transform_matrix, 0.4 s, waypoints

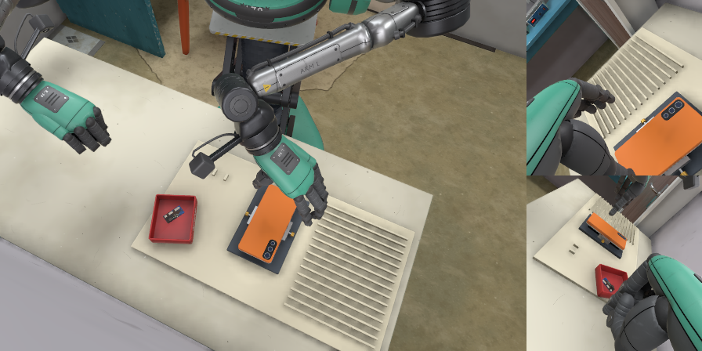R 536 -208 129, 5 20 -98, 27 94 20, 0, tips 21 44 80, 18 47 124, 6 44 74, -10 40 67, -23 39 60. L 587 135 113, 1 1 -100, -43 -90 -1, 96, tips 15 9 124, 21 -103 125, 4 -104 126, -12 -104 122, -28 -100 104. Base. Camera 836 132 720, -43 -6 -90, -18 98 2
right matrix: -0.962 0.268 0.053 0.536 0.273 0.942 0.196 -0.208 0.002 0.203 -0.979 0.129; gripper: 0.000; thumb: 0.021 0.044 0.080; index: 0.018 0.047 0.124; middle: 0.006 0.044 0.074; ring: -0.010 0.040 0.067; little: -0.023 0.039 0.060
left matrix: 0.905 -0.426 0.005 0.587 -0.426 -0.905 0.008 0.135 0.001 -0.010 -1.000 0.113; gripper: 0.096; thumb: 0.015 0.009 0.124; index: 0.021 -0.103 0.125; middle: 0.004 -0.104 0.126; ring: -0.012 -0.104 0.122; little: -0.028 -0.100 0.104
base: 0.000 0.000 0.000

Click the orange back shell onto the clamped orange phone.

right matrix: -0.962 0.268 0.053 0.536 0.273 0.942 0.195 -0.207 0.002 0.202 -0.979 0.129; thumb: 0.021 0.044 0.081; index: 0.017 0.048 0.125; little: -0.022 0.039 0.060
left matrix: 0.742 -0.670 0.007 0.554 -0.670 -0.742 0.002 0.168 0.004 -0.006 -1.000 0.142; thumb: 0.015 0.012 0.123; index: 0.021 -0.106 0.124; middle: 0.004 -0.106 0.125; ring: -0.012 -0.106 0.122; little: -0.028 -0.104 0.102
